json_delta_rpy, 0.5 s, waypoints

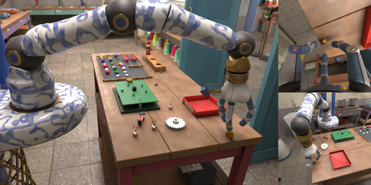R 674 -246 910, 11 -3 -99, 77 63 7, 43, tips 0 -29 147, 26 15 147, -26 14 146. Base. Camera 219 -740 1300, 25 87 -44, 96 -27 2

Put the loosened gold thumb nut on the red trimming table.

{"arm": {"position": {"x": -2.0, "y": -1.7, "z": -13.4}, "rotation": {"roll": 0.3, "pitch": -0.5, "yaw": -4.5}, "grip": 0.23, "thumb": {"thumb_x": 0.0, "thumb_y": 5.0, "thumb_z": -1.0}, "index": {"index_x": -7.1, "index_y": -4.1, "index_z": -2.0}, "middle": {"middle_x": 6.0, "middle_y": -3.0, "middle_z": -1.0}}, "base": {"forward": 0.1, "left": 0.0, "turn_left": 0.0}}
